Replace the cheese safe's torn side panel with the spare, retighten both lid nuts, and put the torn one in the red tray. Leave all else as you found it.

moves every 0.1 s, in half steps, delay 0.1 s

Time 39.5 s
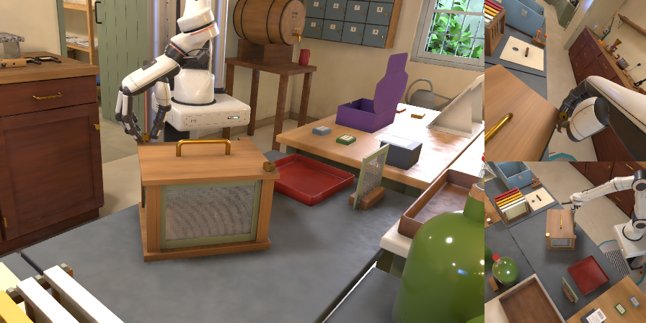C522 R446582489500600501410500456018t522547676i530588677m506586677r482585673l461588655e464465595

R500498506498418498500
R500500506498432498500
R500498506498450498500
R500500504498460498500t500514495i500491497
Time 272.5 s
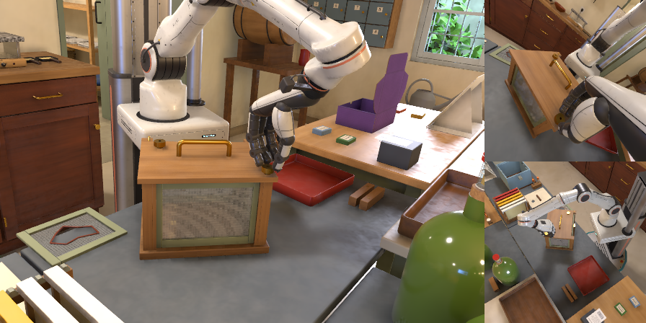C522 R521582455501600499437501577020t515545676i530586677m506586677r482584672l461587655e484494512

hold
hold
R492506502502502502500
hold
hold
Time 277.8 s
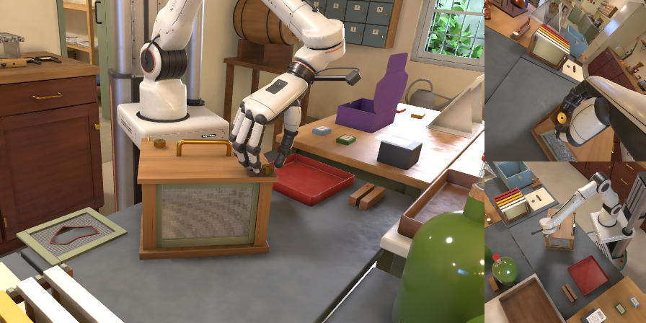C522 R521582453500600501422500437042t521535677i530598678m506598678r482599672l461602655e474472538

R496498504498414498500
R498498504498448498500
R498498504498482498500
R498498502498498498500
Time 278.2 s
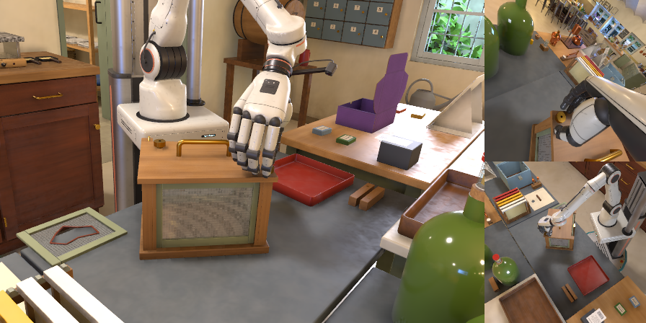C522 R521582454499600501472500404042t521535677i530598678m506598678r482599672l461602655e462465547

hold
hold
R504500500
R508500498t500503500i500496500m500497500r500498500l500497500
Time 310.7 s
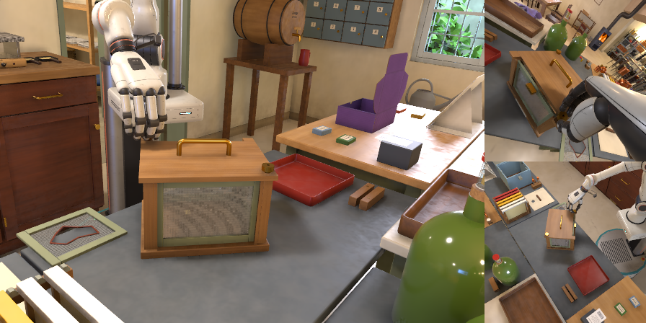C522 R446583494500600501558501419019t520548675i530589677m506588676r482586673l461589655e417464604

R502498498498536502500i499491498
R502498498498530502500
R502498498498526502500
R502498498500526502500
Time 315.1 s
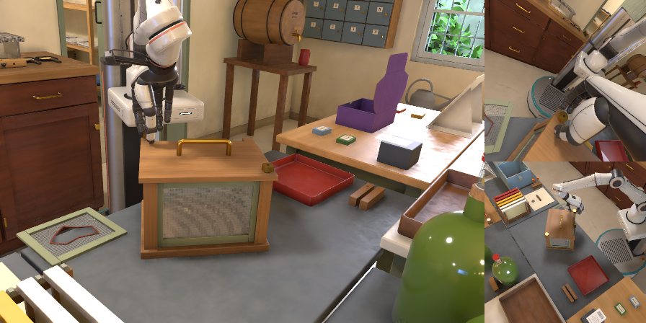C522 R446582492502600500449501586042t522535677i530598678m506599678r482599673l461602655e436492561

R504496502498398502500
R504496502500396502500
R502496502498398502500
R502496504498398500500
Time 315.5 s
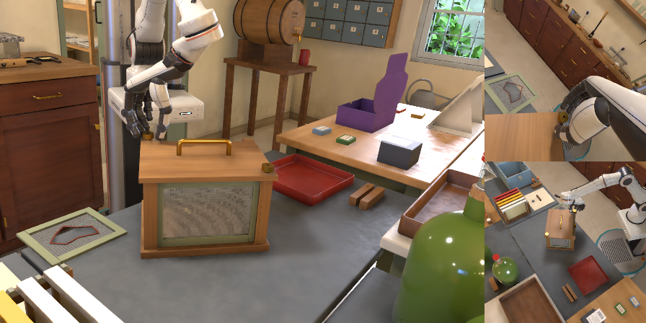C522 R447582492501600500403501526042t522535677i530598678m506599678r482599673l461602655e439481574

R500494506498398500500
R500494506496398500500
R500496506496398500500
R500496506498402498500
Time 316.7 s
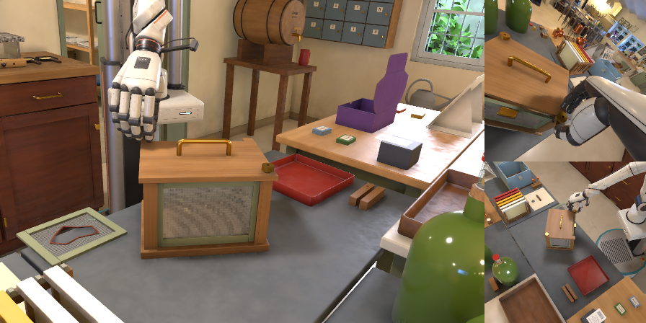C522 R447582494499600501500501400042t522535677i530598678m506599678r482599673l461602655e420462610

R498498500498474498500
R500498500500476498500
R498498502500476498500
R498498502500476498500
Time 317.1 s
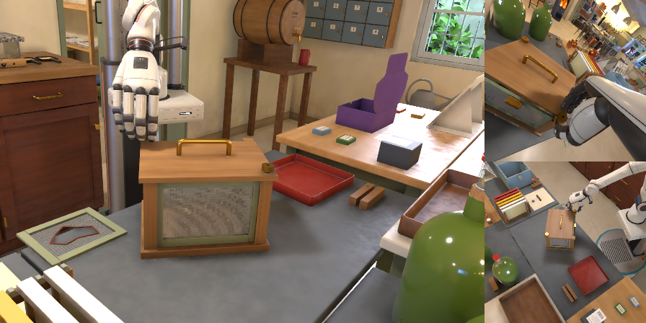C522 R447582494499600500520500402042t522535677i530598678m506599678r482599673l461602655e419462610

R498498502500474498500
R500498500500472498500
R500498500498468498500
R498498500498464498500
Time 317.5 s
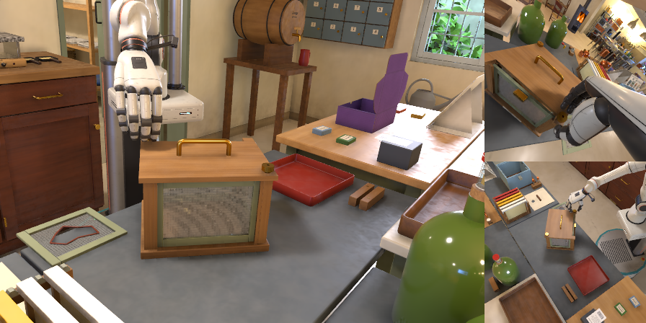C522 R447582494499600500539501408042t522535677i530598678m506599678r482599673l461602655e418463608

R496498502500458498500
R496498500500448498500
R498500500500440498500
R498500502500430498500
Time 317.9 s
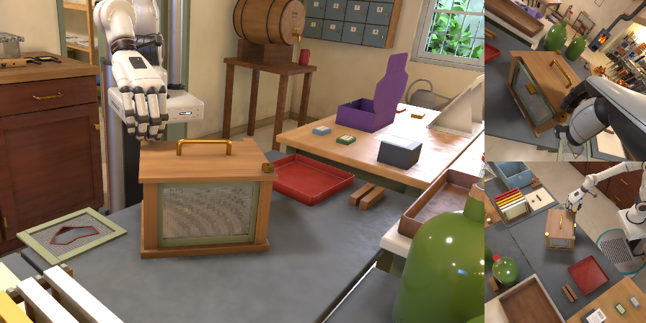C522 R446582494499600499567500426042t522535677i530598678m506599678r482599673l461602655e417464602

R496500502500418498500
R494502502502408498500t500504500i500496500m500496500r500496500l500496500
R494504500502402498500t500506499m500499500
R496506500504398500500t500502500i500498500m500499500r500499500l500499500
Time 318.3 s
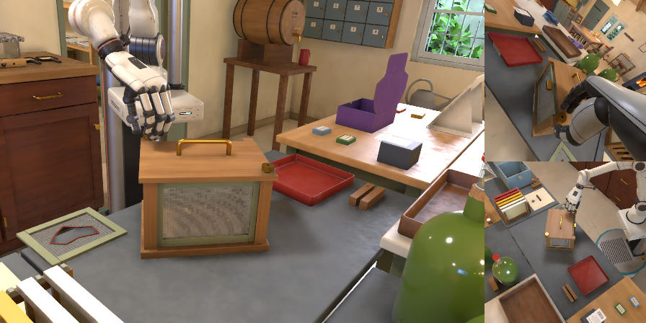C522 R446582494500600498597500478040t522536677i530597678m506598678r482598673l461601655e415469588

R496506502504398500500t500506500i500494500m500495500r500495500l500495500
R498504502504418500500t500509500m500489500r500490500l500490500
R498502500504460502500t500505500i500494500m500489500r500490500l500493500
Rt499504500i500498500m500495500l500494500
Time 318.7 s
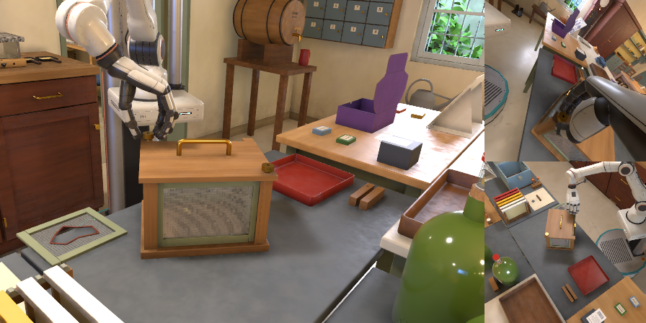C522 R446583493502600498588500548026t522543677i530591678m506591678r482591673l461594655e416481570

R498500504504500502500t500503499i500496499m500500499r500496500l500496500
Rt500510497i500493498m500499499
Rt502515495i499490497m500497498
R498500504500520502500t501511497i499493498
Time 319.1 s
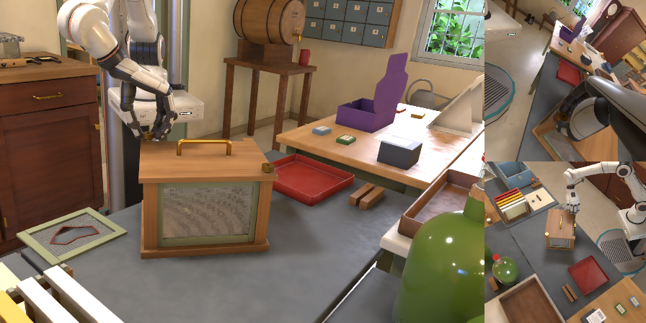C522 R445583493501600500586500551020t521547676i530589678m506588678r482584673l461587655e417482568

R500500504500562502500t502511496i499492497
R500498504500594500500t502513496i500490497m500496498
R500496504500604500500t502515495
R500496504498602500500i499490497m500496499
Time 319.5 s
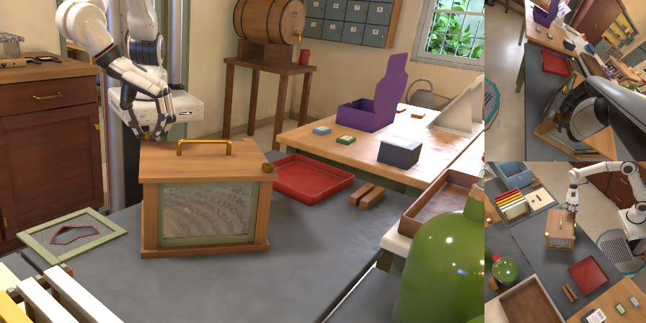C522 R446583494500600501599500513019t521548676i530589678m506587677r482583673l461587655e415476576

R502496504498598500500
R502496502498592502500
R502496502496578502500
R502496502496570502500
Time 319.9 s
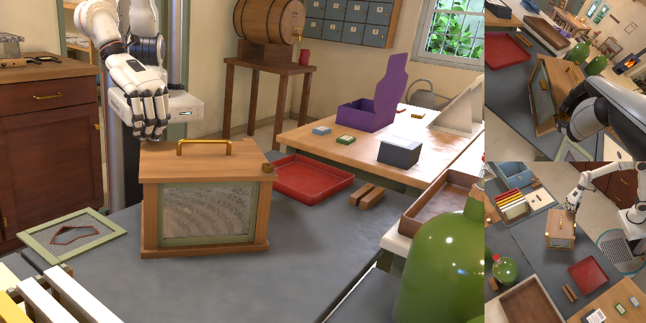C522 R446583494500600502582501443018t522548676i530588678m505586677r482583673l461587655e416466595

R502496502498558502500
R502496500498548502500
R500498500498540502500
R500496500498534502500
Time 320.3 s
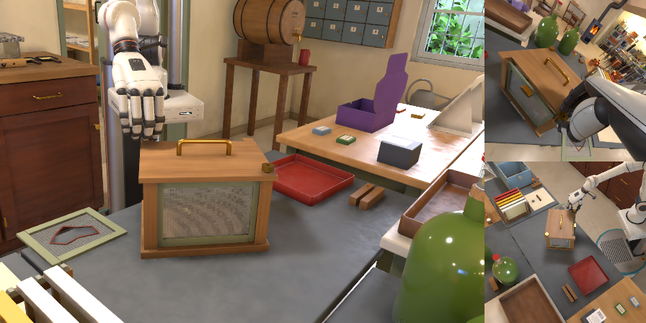C522 R447583494501600501549501413018t522548676i530588678m505586677r482583673l461587655e418463606

R500496500500530502500
R500498500500526502500
R500498500500526502500
R500498500500524502500
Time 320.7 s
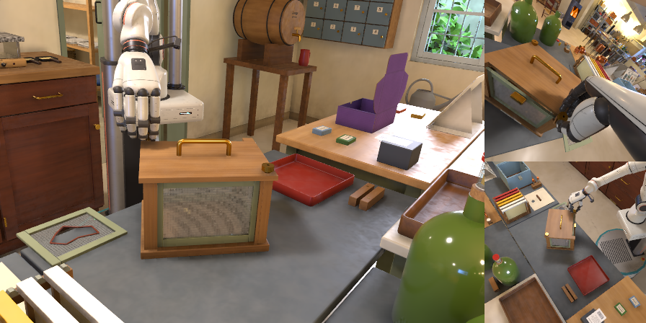C522 R447583494501600501527500404018t522548676i530588678m505586677r482583673l461587655e419463609

R500498500500524502500
R500498500500526502500
R500498500500528502500
R498498500500530502500
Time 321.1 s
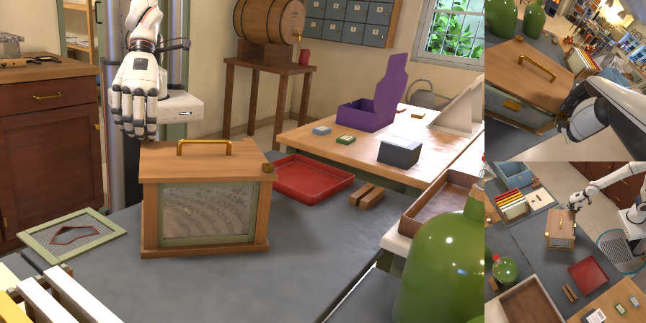C522 R447583494501600500509500400018t522548676i530588678m505586677r482583673l461587655e420462610

R498498500500536502500
R500498498502546502500
R500498498500552502500
R498498498500566502500
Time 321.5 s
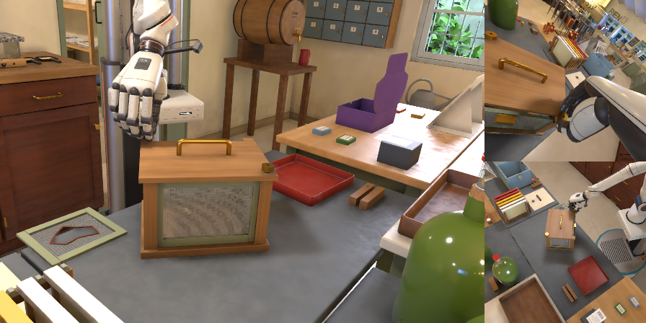C522 R448583494501600500480500402018t522547676i530588678m505586677r482583673l461587655e422463609

R498498498502584502500
R500498496502596502500
R500498496502598502500
R498498496504598502500
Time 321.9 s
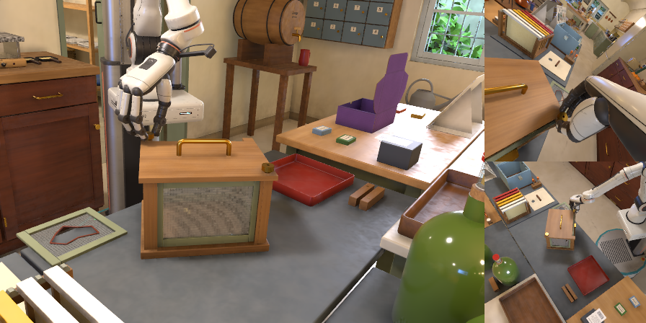C522 R448583493501600499428500431019t522547676i530588678m505586677r482583673l461587655e429466599

R498500496504604502500
R498500498504604500500
R498500498504604500500
R496500498504604500500
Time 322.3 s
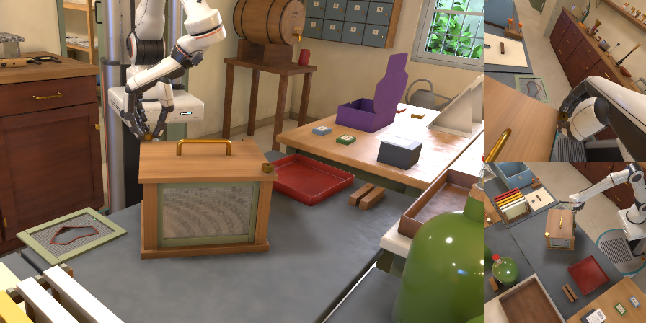C522 R447582492500600499400500501019t521547676i530588678m505587677r482583673l461587655e438476581

R496500500502606498500
R496500502502608498500
R496500502502608496500
R496500502502604496500
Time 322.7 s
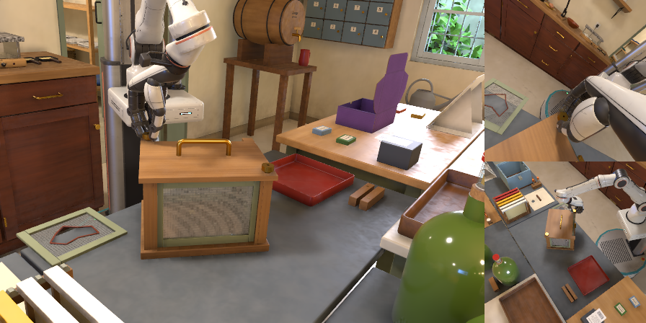C522 R446582492498600499432500573019t520547676i530588678m505587677r482583673l461587655e439490564

R496498504502604496500
R496498504502604496500t501509498i500495499m500498499
R496498506500596496500t500501500i500499500m500499500
R496496506500574496500t500499500i500501500m500501500r500501500l500501500
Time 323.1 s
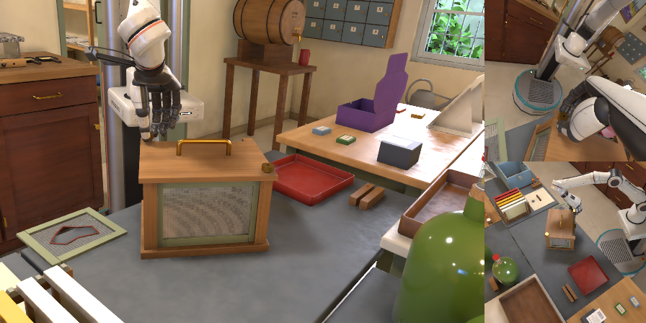C522 R445583492498600500505500600019t520547676i530588678m505587677r482583673l461587655e430495557

R498496504498538494500t501499500i500502500m500502500r500502500l500502500
R500498502498510494500t501499500i500503500m500502500r500503500l500503500
Rt501498500i500503500m500502500r500504500l500503500
Rt501491500i500508500m500508500r500511500l500511500
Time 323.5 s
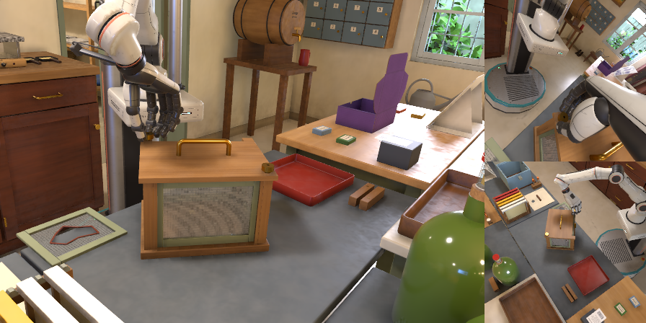C522 R445583493499600500538500592024t520545676i530590678m505589678r482585673l461589655e424492558

Rt501490500m500508500r500513500l500512500
Rt501493500
Rr500504500
R500498500500486500500m501501500
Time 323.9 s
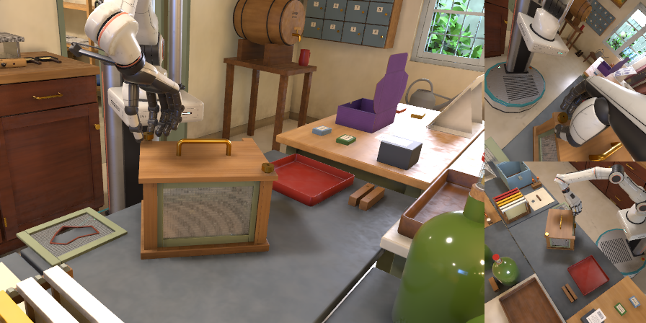C522 R445583493500600500538500593041t521535676i530598678m505597678r482598673l461601655e424492558

R500498500500450500500
R502498498498418500500
R506498498498402500500
R506498500500400502500
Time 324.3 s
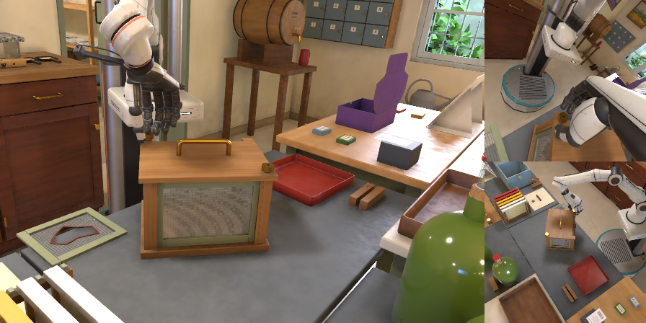C522 R445582492501600499504501600042t522535676i530598678m506598678r482599673l461601655e429494557

R506498502500398502500
R504498502500398502500
R502498502498398504500
R502498502498398504500
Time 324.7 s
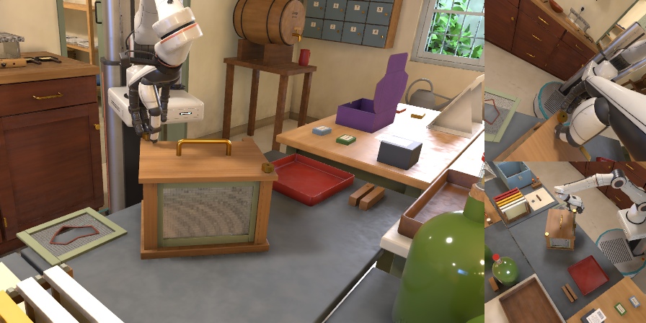C522 R446582492502600500434501575042t522535676i530598678m506598678r482599673l461601655e438490563

R504498504498398502500
R502496504498398500500
R502496504498400500500
R500496506498398502500
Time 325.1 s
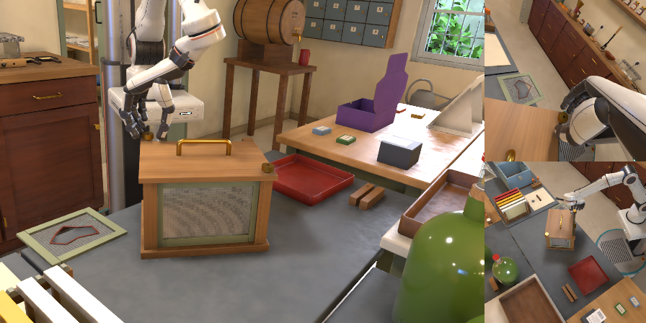C522 R447582491501600500400501507042t522535676i530598678m506598678r482599673l461601655e438477579

R502496506498398500500
R500494506498398500500
R498496506496402498500
R498498506496408498500
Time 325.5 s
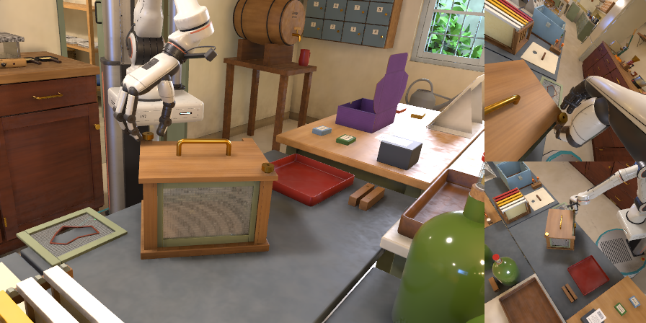C522 R447582492500600501424501435042t522535676i530598678m506598678r482599673l461601655e430467597

R498496506496422498500
R498496506498436498500
R498498504498444498500
R498498502498454498500
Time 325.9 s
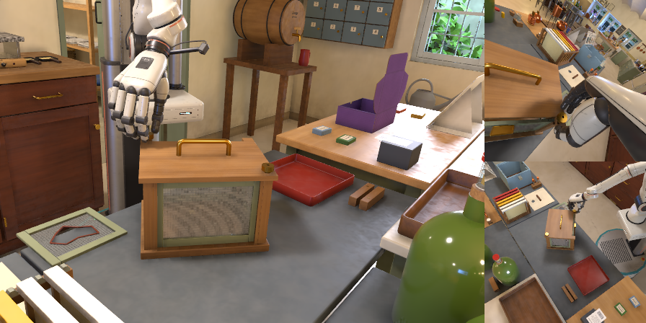C522 R447582493499600501475501403042t522535676i530598678m506598678r482599673l461601655e422463608

R498498502498464496500
R498498502498468496500
R498498502500472498500
R498498502500476498500
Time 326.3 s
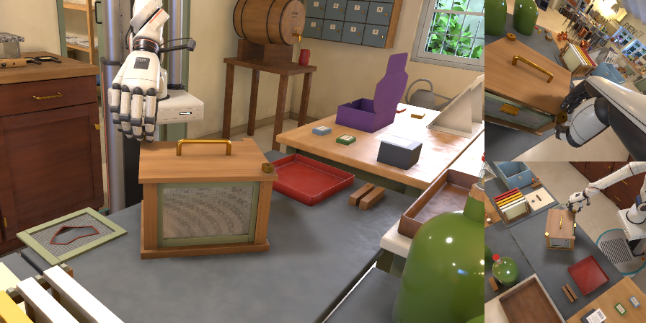C522 R447582494500600500506500400042t522535676i530598678m506598678r482599673l461601655e420462610

R500498500498476498500
R498498502498476498500
R498500502500476498500
R498500502500474498500
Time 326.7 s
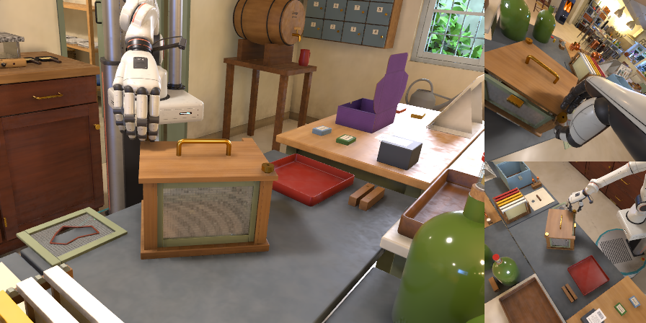C522 R447582494499600500524500403042t522535676i530598678m506598678r482599673l461601655e419462610

R498498500500472498500
R500498502500468498500
R500498502500464498500
R498498502500460498500
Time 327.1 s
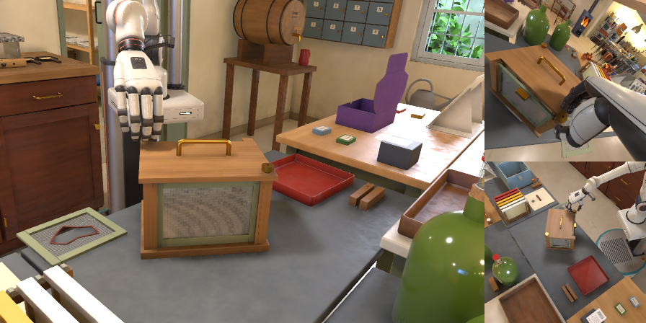C522 R447582494499600500545500411042t522535676i530598678m506598678r482599673l461601655e418463607

R496498500498450498500
R496500500500440498500
R496500500500430498500
R496500502500416498500
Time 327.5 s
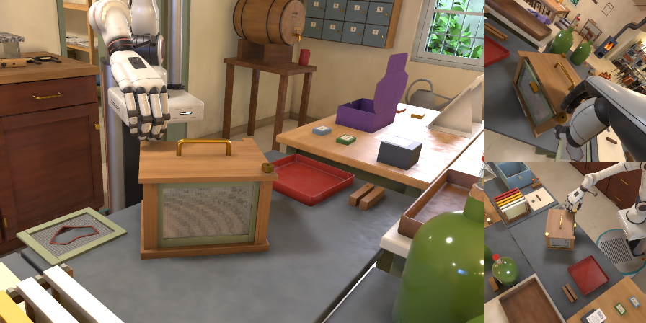C522 R446582494499600499575500433042t522535676i530598678m506598678r482599673l461601655e416465600

R496502502502406498500t500504500i500496500m500496500r500496500l500496500
R496504500502400498500
R496506500504398500500t500508500i500492500m500492500r500492500l500492500
R496506502504400500500t500510500i500489500m500489500r500489500l500493500
